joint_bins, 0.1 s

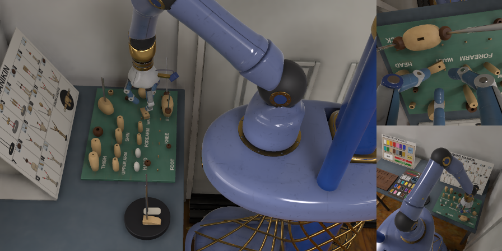R joints 12 49 -30 114 47 30 -128, 392 -246 79, -1 0 -100, 61 79 -1, 35, tips 0 -25 147, 22 13 146, -22 13 146. Torso joints 590. Base. Camera 315 808 1160, -4 -66 -75, -100 1 5

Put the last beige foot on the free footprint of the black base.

130 131 131 127 130 125 126 62 128 128 128 128 128 128 128 128 128 128 128 128 128
